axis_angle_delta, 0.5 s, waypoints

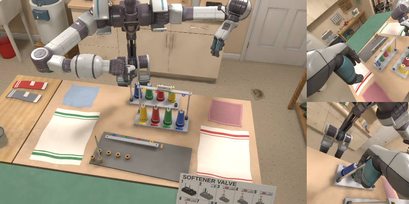R 369 -28 194, -2 18 -98, -84 53 12, 0, tips 24 46 133, 28 71 135, 9 56 78. L 524 454 505, 0 0 -100, -77 64 0, 46, tips 21 -25 153, 34 -91 155, 9 -91 154. Base. Camera 1786 -71 1372, -71 9 -69, 12 99 1

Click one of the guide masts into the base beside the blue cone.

right position: 0.0 0.0 -0.6; thumb: 0.1 0.5 -0.2; index: 0.1 -0.5 -0.2; middle: 0.0 0.0 0.0
left position: 0.0 0.0 0.0; gripper: 4.6; thumb: 0.0 0.0 0.0; index: 0.0 0.0 0.0; middle: 0.0 0.0 0.0
base: 0.0 0.0 0.0
